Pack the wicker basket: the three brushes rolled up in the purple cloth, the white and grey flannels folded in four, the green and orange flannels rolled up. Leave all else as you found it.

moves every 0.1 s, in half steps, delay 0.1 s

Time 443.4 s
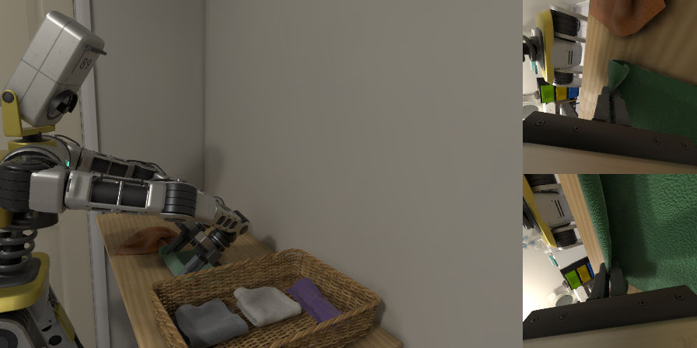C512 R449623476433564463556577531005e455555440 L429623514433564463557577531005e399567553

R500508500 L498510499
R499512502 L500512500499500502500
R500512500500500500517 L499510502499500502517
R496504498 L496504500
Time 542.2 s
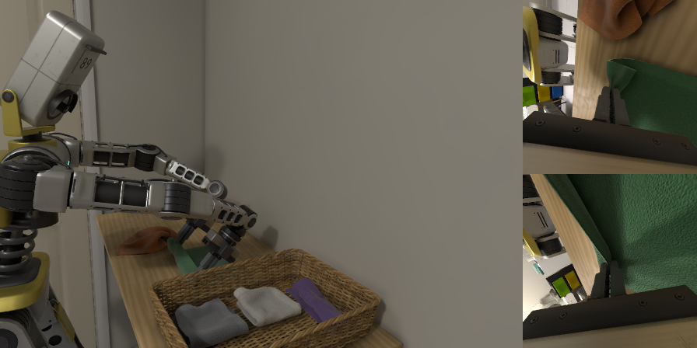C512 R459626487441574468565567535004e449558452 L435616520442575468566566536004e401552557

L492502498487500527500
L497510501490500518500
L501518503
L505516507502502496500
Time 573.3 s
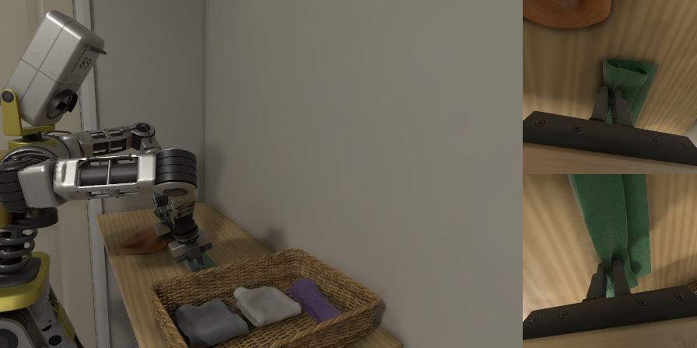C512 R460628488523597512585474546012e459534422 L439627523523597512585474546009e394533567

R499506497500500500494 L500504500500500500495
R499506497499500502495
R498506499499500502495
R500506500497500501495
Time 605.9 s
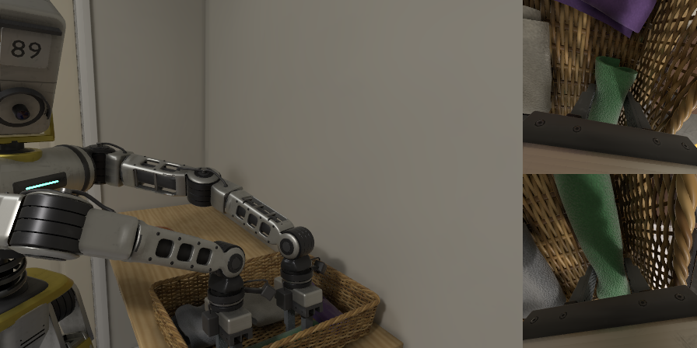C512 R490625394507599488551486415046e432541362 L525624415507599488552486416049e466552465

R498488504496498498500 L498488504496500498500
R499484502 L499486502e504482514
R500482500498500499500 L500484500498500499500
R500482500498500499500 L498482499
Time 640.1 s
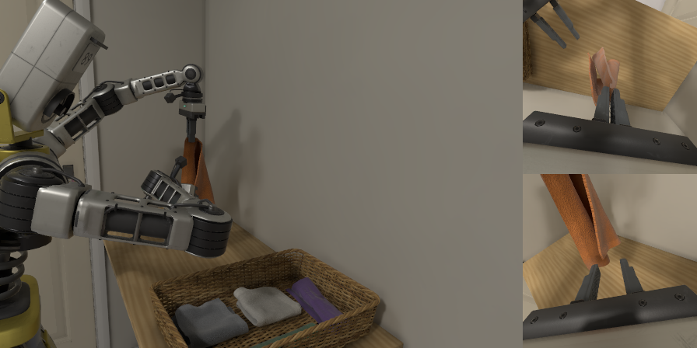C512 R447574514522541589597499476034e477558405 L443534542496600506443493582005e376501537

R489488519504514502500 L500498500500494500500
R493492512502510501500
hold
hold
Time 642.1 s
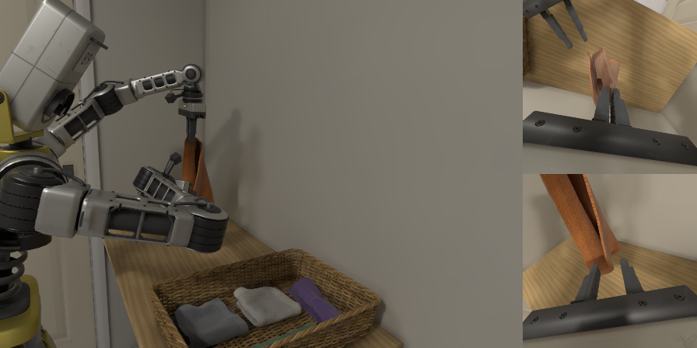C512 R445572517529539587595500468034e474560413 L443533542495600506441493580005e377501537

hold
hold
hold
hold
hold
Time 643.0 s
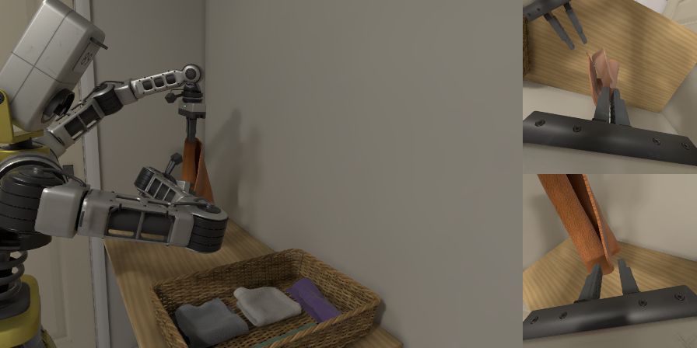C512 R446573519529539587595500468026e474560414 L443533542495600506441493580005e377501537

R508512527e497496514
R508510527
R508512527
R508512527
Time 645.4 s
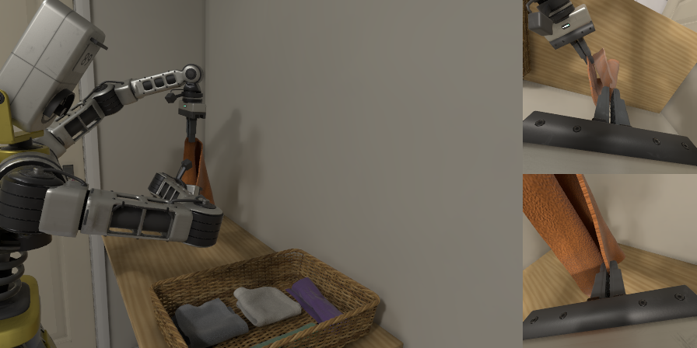C512 R450579532529539587595500468003e471561422 L443533542495600506441493580005e377501537

hold
hold
hold
hold
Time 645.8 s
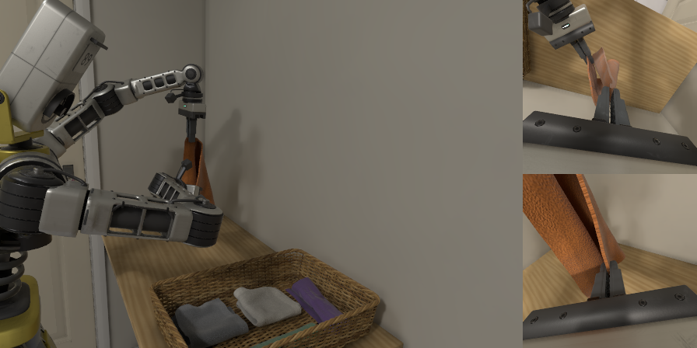C512 R450579532529539587595500468003e471561422 L443533542495600506441493580005e377501537

hold
hold
R511494488492496498500 L504502500501510498500e501494498
R522488476484492496500 L509502500503522499500
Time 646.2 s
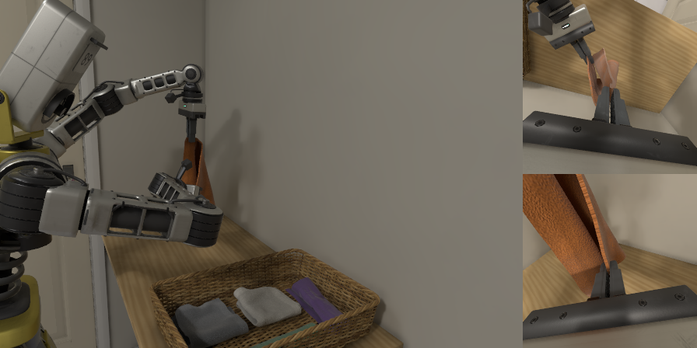C512 R450579532529540587595500469003e471561422 L443534542496600506442493581005e377501537

R525486471480490496500 L513502498503528499500
R524488472480490496500 L514502499503528499500
R526488473481490494500 L512504502503528499500
R526488473481490494500 L511504501503528499500
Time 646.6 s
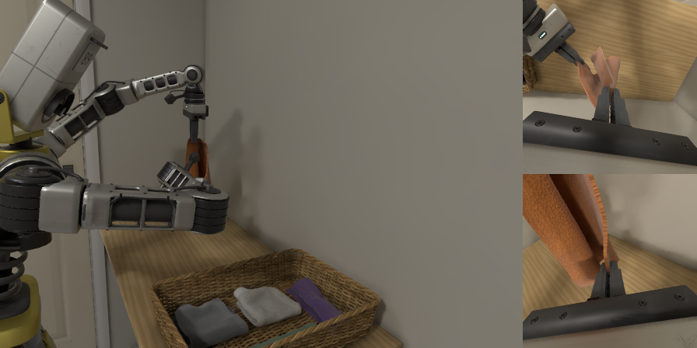C512 R456576526525551583597492476003e475552417 L445534542498600509459491591005e378501536

R523486474481490494500 L511506501504530500500
R525486475481490494500 L512506500505530498500
R524488477481490494500e502458483 L513508501503528499500
R524488477481490497500e502460488 L512508502503528499500
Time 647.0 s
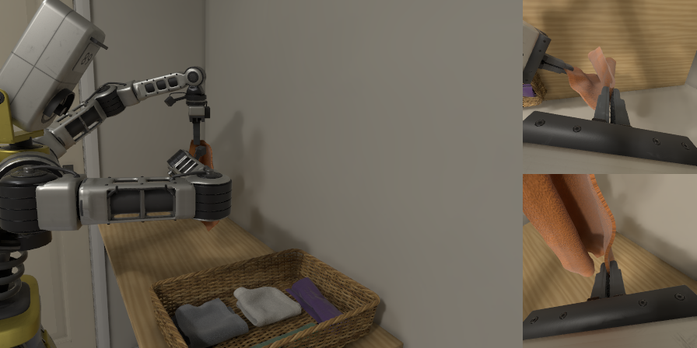C512 R462573520521561576598485485003e477543412 L448535542501599512480488597005e379502536

R524488477480490496500 L511510501503528499500
R522488476481490494500 L512510500503528499500
R521490478481490494500 L512514500503528499500
R522488480481490494500 L512514500503528499500
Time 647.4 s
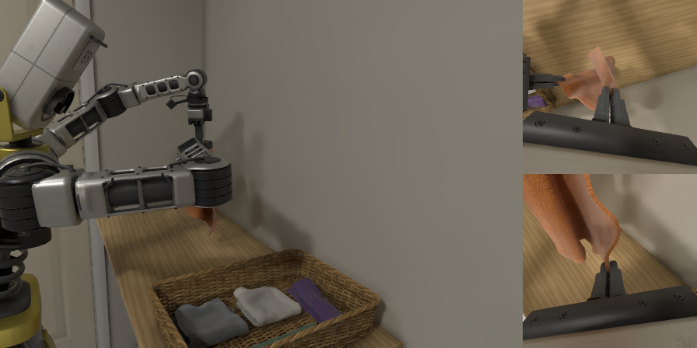C512 R466570515518571568598480495003e477535409 L451538543503599514501486599005e379503537

R522488480481490494500 L511512501503528499500e498504499
R521488479481490494500 L511512501503528499500
R521490479481492494500 L513514501504528497500
R522490480481492494500 L513516501503528499500
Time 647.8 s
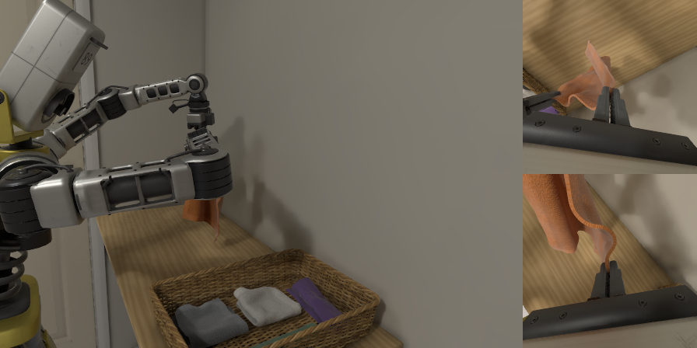C512 R471568511517579558597476505003e477531408 L453541543507599515521484596005e379504537

R521492482481490494500 L511518501503528499500
R521490482481490497500 L512520500503528499500
R519490483481490497500 L511520501503528499500
R519490483481490494500 L511520501503528499500
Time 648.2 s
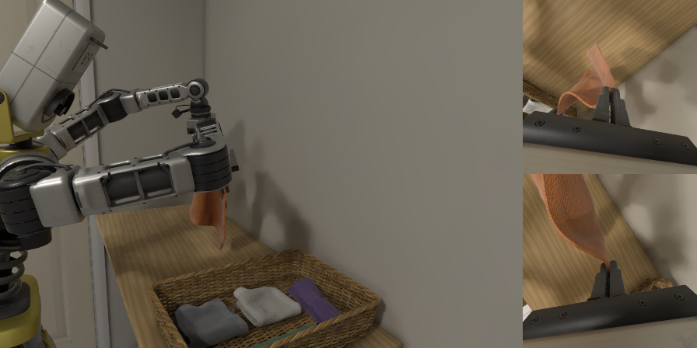C512 R476566506516587548595474516003e476528409 L456545543511598515541482589004e380507539

R520490484481490494500 L511522501503528499500
R520492484481490494500 L513522501504528497500
R518492485481490494500 L513524501503528499500e500508504
R517492486481492494500 L512524500503528499500
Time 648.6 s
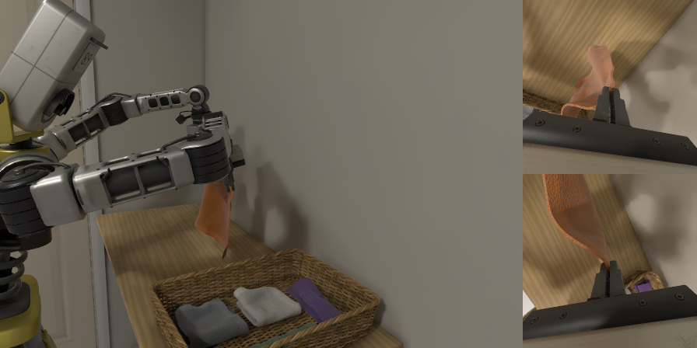C512 R480564503517592536592473527003e475525412 L458550543515598515559479578004e380510541

R518492487481490494500 L512524500503528499500
R518492487481490494500 L511526501503528499500
R516492488482490495500 L511528501503528499500
R515492490482490495500 L511528501505528498500
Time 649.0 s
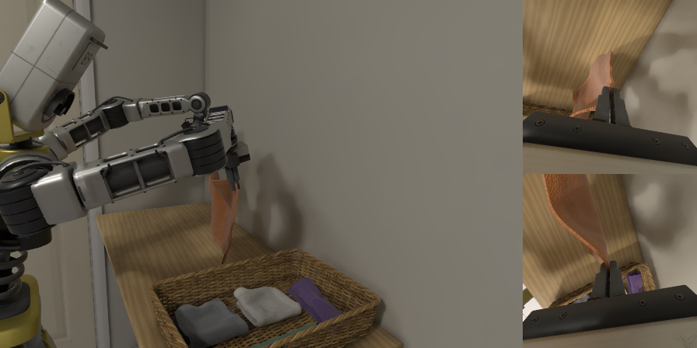C512 R484562500519595523589473537003e473522416 L461555543518598513574478564004e380513542

R516492491481492494500 L512528500504528497500
R514494492481492494500 L512528500503526499500
R507496495488494498500 L506518501502516501500
hold
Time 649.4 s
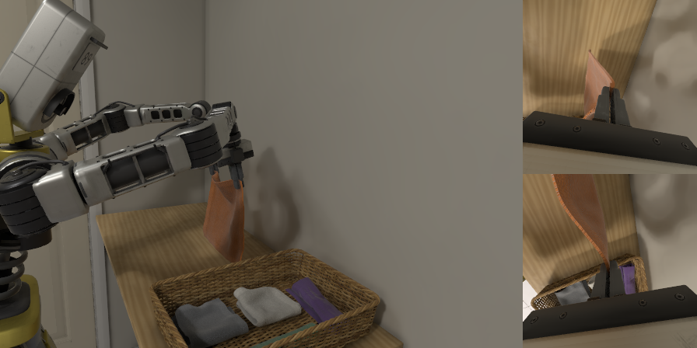C512 R487561498521597512585476546003e470520420 L463561544521597512584476548004e380516544

L501498498500502500500
hold
hold
hold
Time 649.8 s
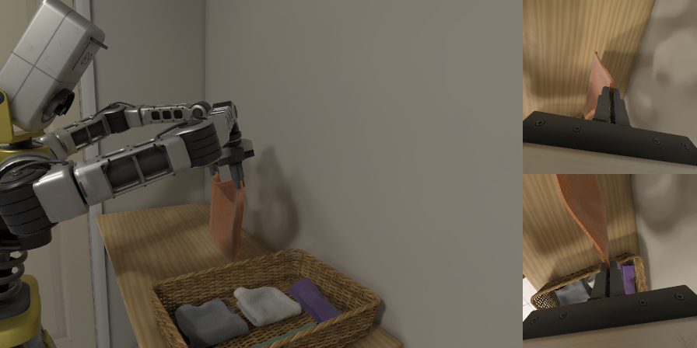C512 R487560498521597511585476547003e470519421 L463561543521597512585476547004e380517544

L500500500
hold
hold
hold
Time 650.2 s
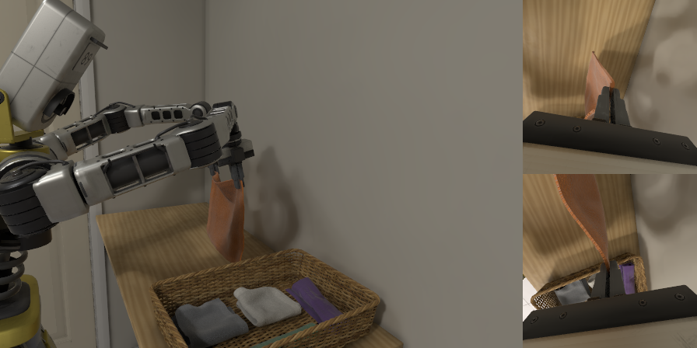C512 R487560498521597511585476547003e470519421 L463561544521597511585476547004e380517544

hold
hold
hold
hold
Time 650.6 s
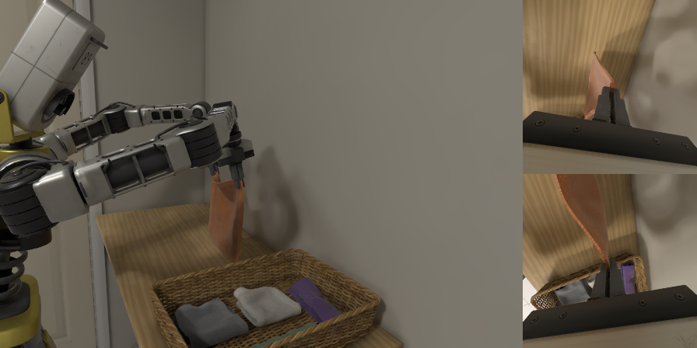C512 R487560498521597511585476547003e470519421 L463561544521597512585476547004e380517544

hold
hold
hold
hold
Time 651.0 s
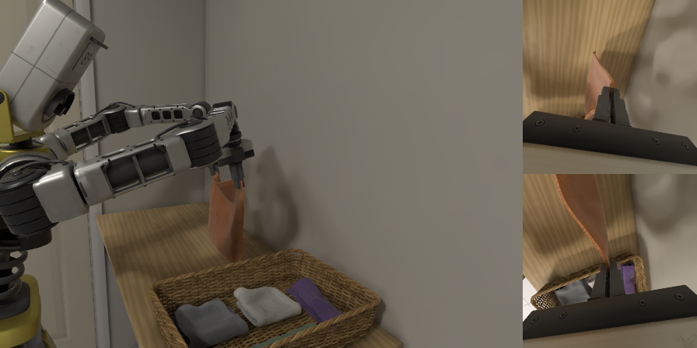C512 R487560498521597511585476547003e470519421 L463561543521597512585476547004e380517544

hold
hold
hold
hold
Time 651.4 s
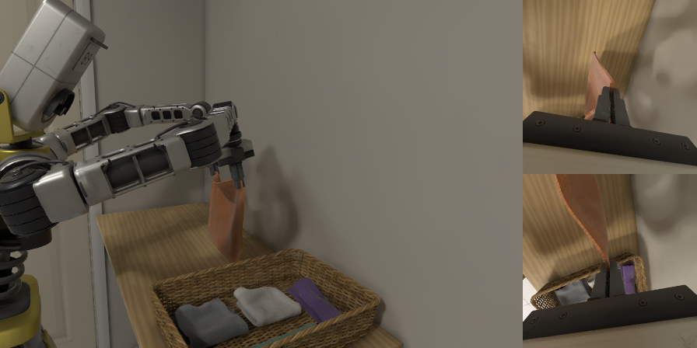C512 R487560498521597511585476547003e470519421 L463561543521597512585476547004e380517544

hold
hold
hold
hold
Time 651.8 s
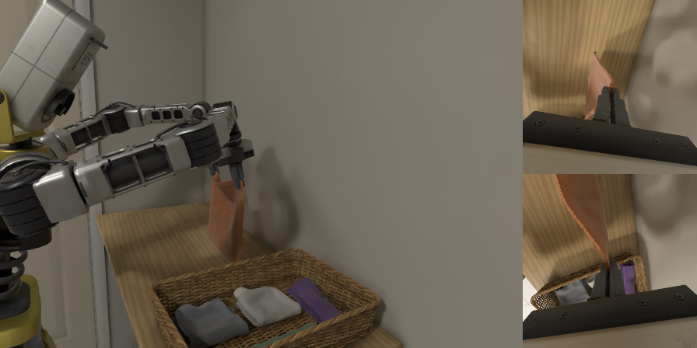C512 R487560498521597511585476547003e470519421 L463561544521597512585476547004e380517544

hold
hold
hold
hold
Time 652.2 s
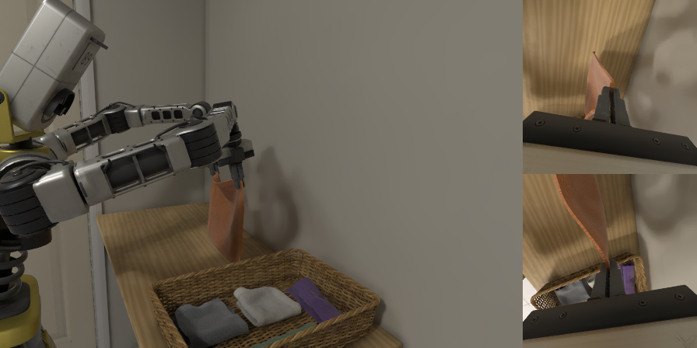C512 R487560498521597511585476547003e470519421 L463561544521597512585476547004e380517544

hold
hold
hold
hold
R508506498501498498500 L504506502501500498500
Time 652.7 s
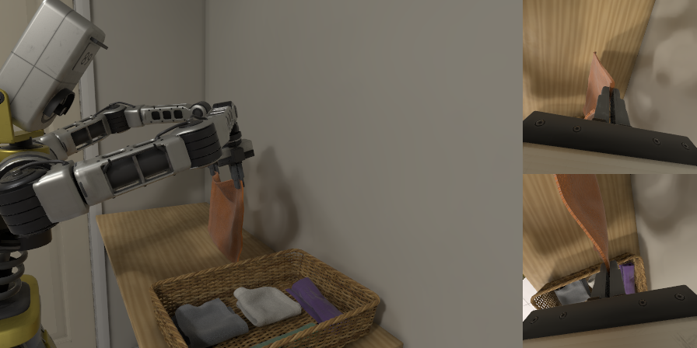C512 R487560498521597511585476547003e470519421 L463561544521597512585476547004e380517544

R515512494502498496500 L508512507502500496500
R517514494502500496500 L510516508
R517514494 L510514508502502496500
R517514494504500497500 L511514506
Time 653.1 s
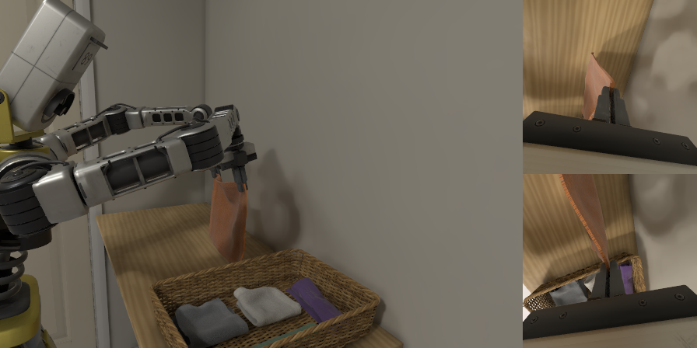C512 R490563497523597512585474547003e471520419 L465564545523597512585474547004e381518544

R516514493 L509514505e501502498
R504516493500500500500 L500516500
R492518493499500502500 L490518497499500502500
R485518494498500504500 L485520494498500504500
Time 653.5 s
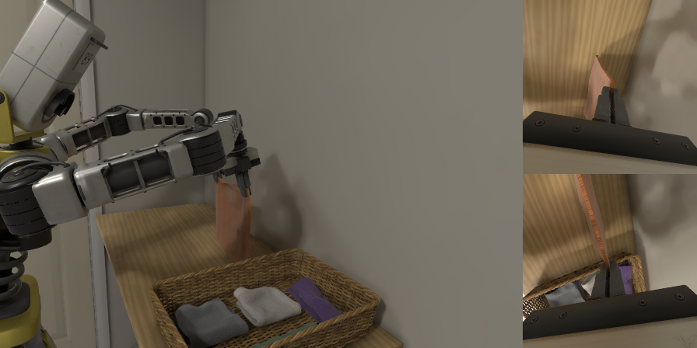C512 R492566496523596513585473546003e472522417 L466567545524596513585473546004e381519544

R484518491497498505500 L483518493498500504500
R481518489 L480518491500500504500
R476518489498500504500 L476518489498500504500
R475518488 L475518486498502504500
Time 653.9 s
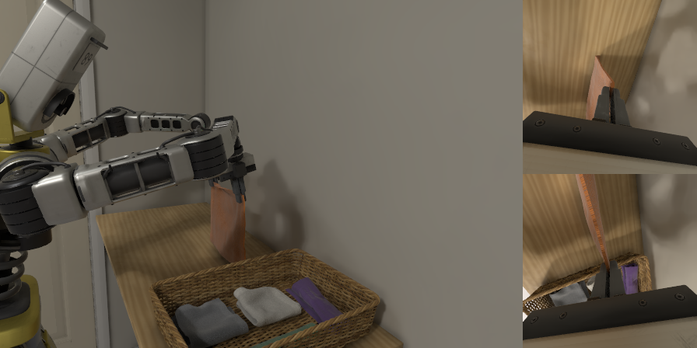C512 R488570494521597512585476547003e473524415 L462571543521597512585476547004e379520546

R475518488498500504500 L475518488498500504500
R475518486498500504500 L475518486498500504500
R474518486498500504500 L475518488498500504500
R472524485498500504500e503500490 L471524486e482500508
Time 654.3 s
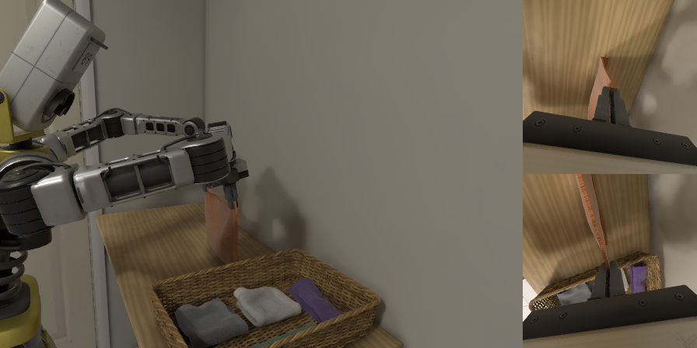C512 R483574491519598511586478547003e474525413 L456575540519598510586479547004e375522548

R469530485 L469530485498500504500
R469530485498498504500 L470530484498502504500
R470532484 L469532485498502504500
R469534485498500504500 L469534485498500504500
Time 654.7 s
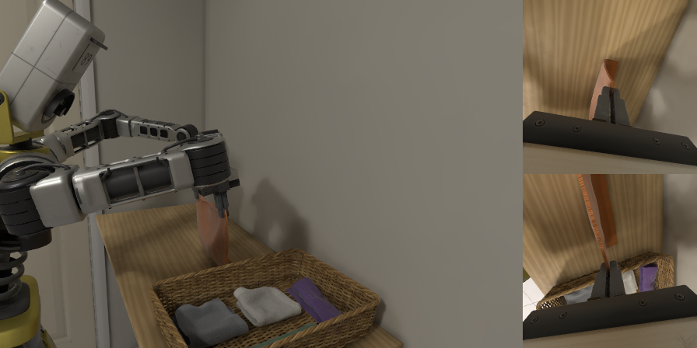C512 R476581488516598510586481548003e475526411 L450582537517598509586481547004e371523550

R468534484497500505500 L468532484498500504500
R469532485 L468532484498500504500
R470530484498500504500 L469532485497500505500
R469530485498500504500 L470532484
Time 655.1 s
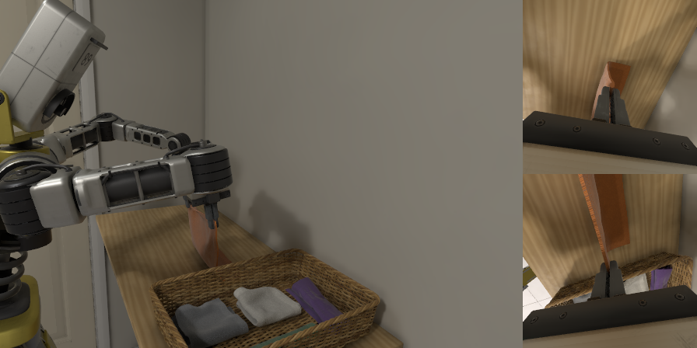C512 R469588484514599509586483548003e476529409 L443589534515599508586483547004e367525553

R469532485498500504500 L470530484498500504500
R469530485498500504500 L469530485498500504500e488504505
R470530484498500504500 L469530485498500504500
R470530484498500504500 L469528485498500504500
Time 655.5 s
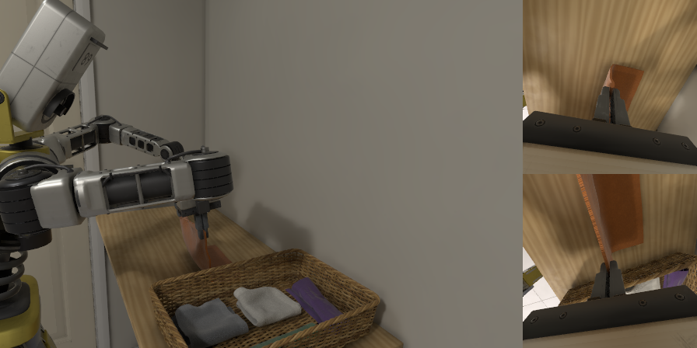C512 R462594481512599507587486548003e477532408 L436596530512599507587486548004e365527554

R469530485498500504500 L469530485498500504500
R471528486498500504500 L469530485498502504500
R471530486498500504500 L471530486498502504500
R471528486498500504500 L472528485497500505500
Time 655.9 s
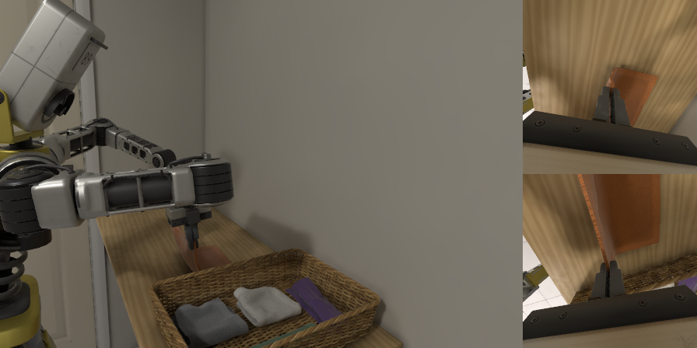C512 R456601478510599506587489548003e477535408 L430602527510599505587488547004e362530555

R469526485498500504500 L472526485
R471526486498500504500 L471526486498500504500
R471528486498498504500 L471526486498500504500
R472528485498498504500 L471528486498500504500
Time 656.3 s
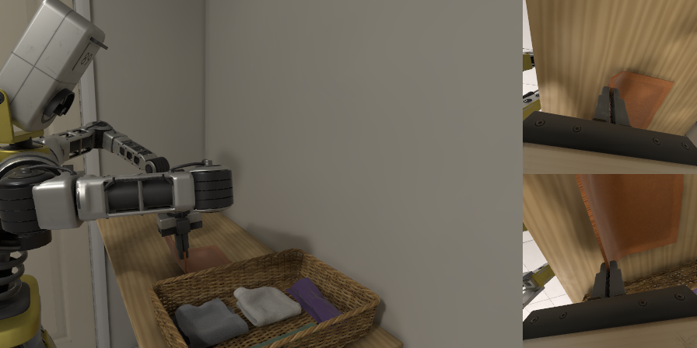C512 R450607475508600505587491548003e478538409 L423608524508600504587491548004e359532556

R472526485498500504500 L471528486498500504500e495504502
R471526486498500504500 L471526486498500504500
R473526487498500504500 L474524486498500504500
R483516493 L484516491
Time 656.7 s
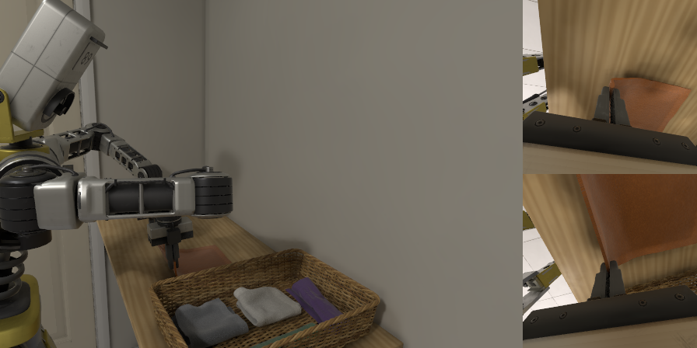C512 R443613471505600503587494548003e478542409 L417614521506600503587494548004e358534557

R495504497499500502500
hold
hold
hold
hold
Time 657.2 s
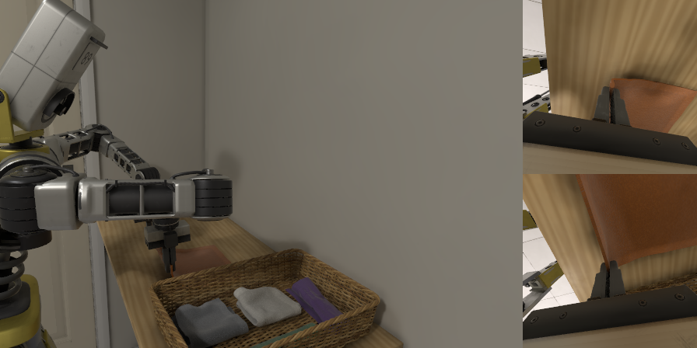C512 R442614471505600503587495548003e477543410 L416615520505600502588494548004e357535557

R498508499496500507500 L498506499497500510500
R498516499492500514500 L496510498493500517500
R498518499490500518500 L496512498490500518500
R498516499490498518500 L497514501490498518500
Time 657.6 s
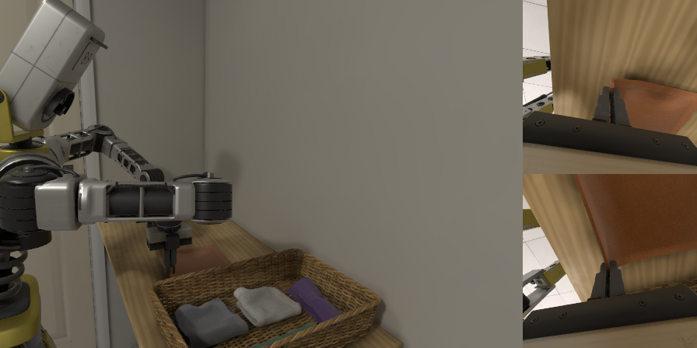C512 R442616470498600499588502548003e477545410 L416616520498600499588503548004e360536557

R502514501488498521500 L502514501488498521500
R509512505486500525500 L507510504486500525500
R511512506486500526500 L511510506486500526500
R511510506486500525500 L511510506486500526500
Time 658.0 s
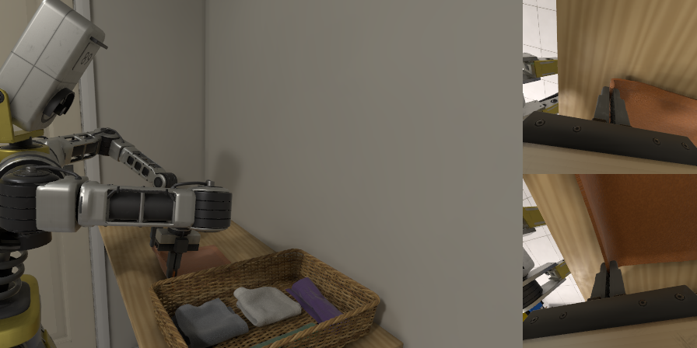C512 R443619471481598490585521548003e477549410 L416619521481598490585521548004e365538555

R511510506486500525500 L511512506486500525500
R512512507487500523500 L513512505487500523500
R515512506488500521500 L513512505488500521500
R515510506488500521500 L511510506490500522500
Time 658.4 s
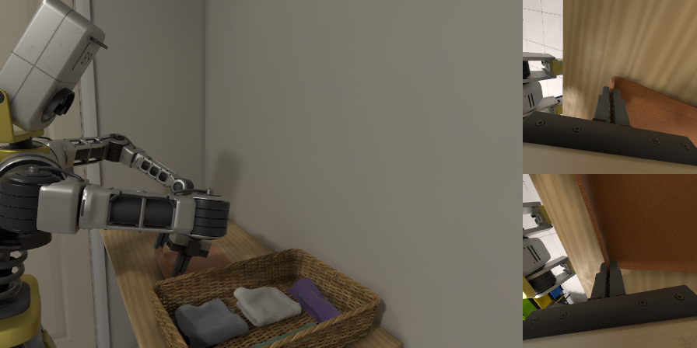C512 R445622472464591480580541544003e476554413 L419622522464591480580541544004e374542552

R512510507490500518500 L509510505492500518500
R509510505493500512500 L507510504493500512500
R508510502495500509500 L507510504495500509500
R507508504495500509515 L507508504495500509514
